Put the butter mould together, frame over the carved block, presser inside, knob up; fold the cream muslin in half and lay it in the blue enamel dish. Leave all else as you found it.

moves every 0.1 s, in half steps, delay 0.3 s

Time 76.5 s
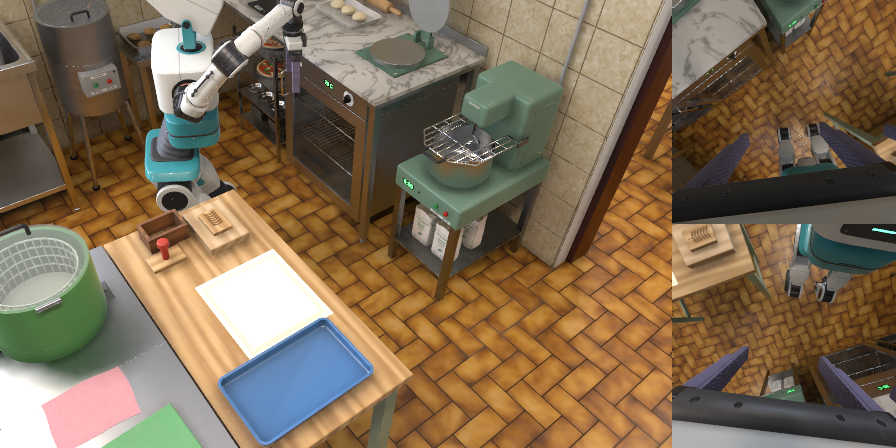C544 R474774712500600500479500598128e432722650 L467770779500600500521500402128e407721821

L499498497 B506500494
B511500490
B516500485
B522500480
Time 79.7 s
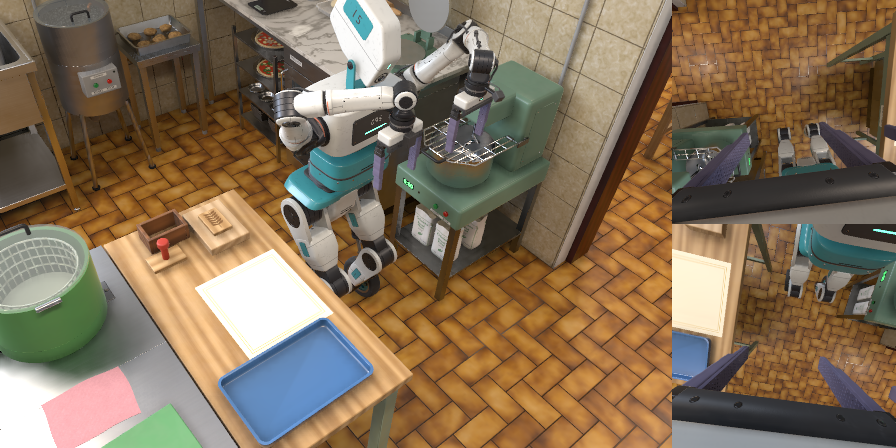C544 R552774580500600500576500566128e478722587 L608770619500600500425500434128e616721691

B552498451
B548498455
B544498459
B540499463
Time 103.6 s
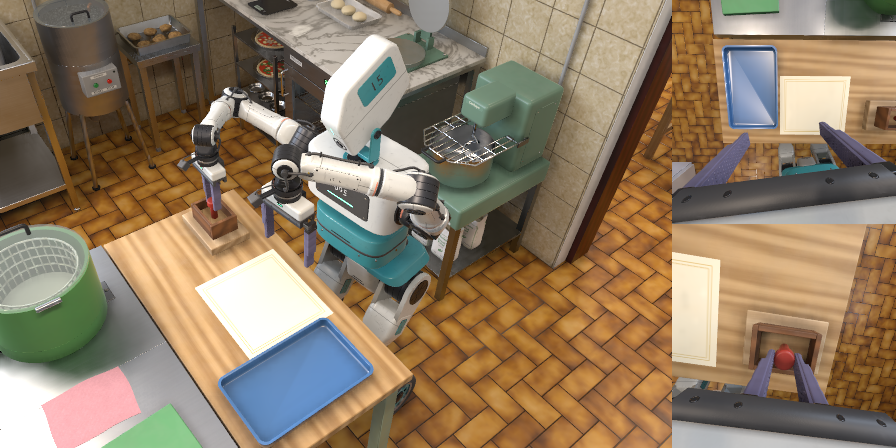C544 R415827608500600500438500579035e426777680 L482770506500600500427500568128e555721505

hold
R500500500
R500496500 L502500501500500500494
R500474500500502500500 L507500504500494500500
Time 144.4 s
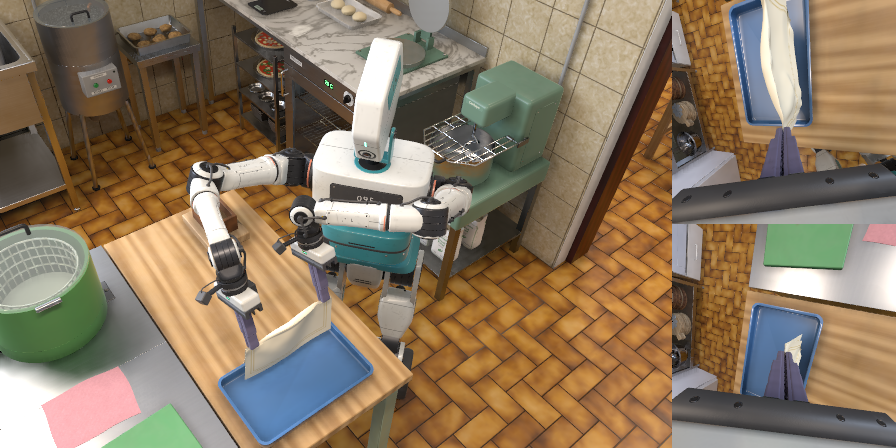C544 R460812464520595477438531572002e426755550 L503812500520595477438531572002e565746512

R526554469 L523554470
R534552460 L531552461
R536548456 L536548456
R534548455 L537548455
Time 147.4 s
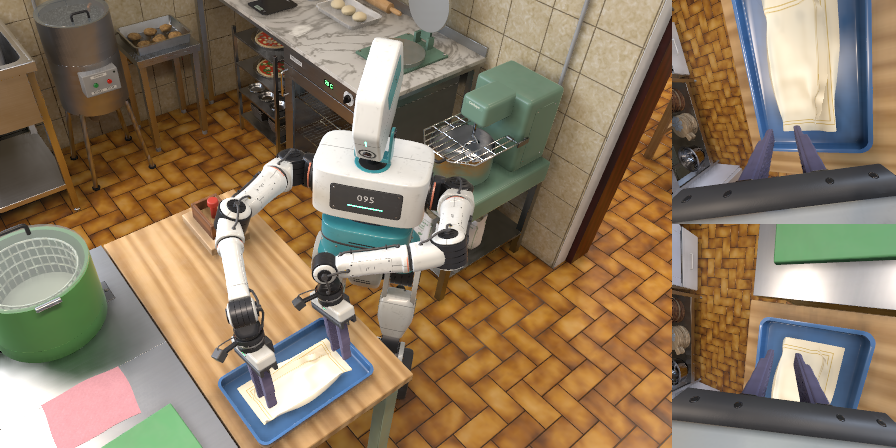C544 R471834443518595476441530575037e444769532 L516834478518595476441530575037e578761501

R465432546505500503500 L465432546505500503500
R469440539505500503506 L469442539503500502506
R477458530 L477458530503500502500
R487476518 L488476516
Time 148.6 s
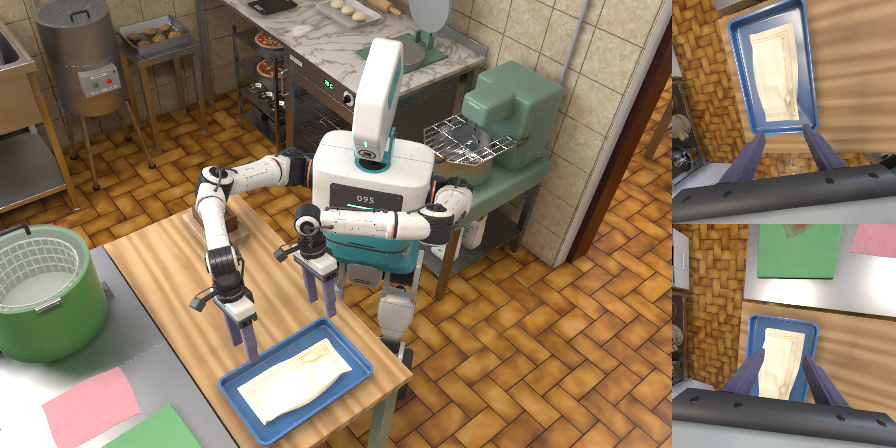C544 R458810459515597480441525577070e432754545 L504810494515597481441524577070e568749509

hold
hold
hold
hold
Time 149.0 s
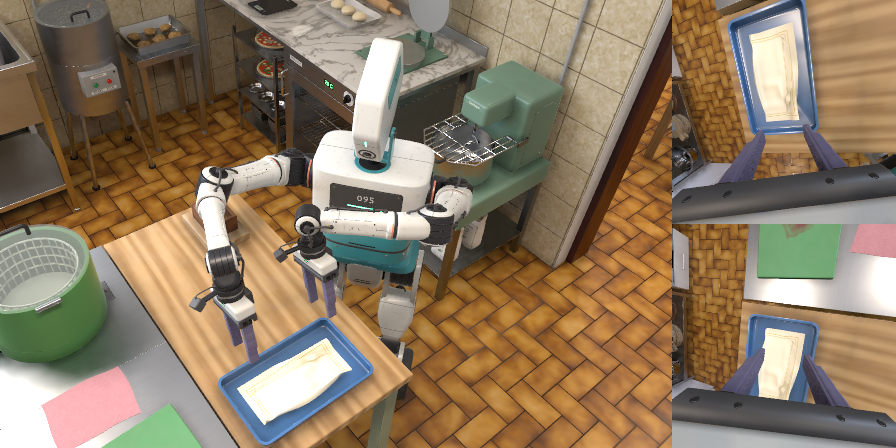C544 R458810459515597480441525577070e432754545 L504810494515597481441524577070e569749509

done
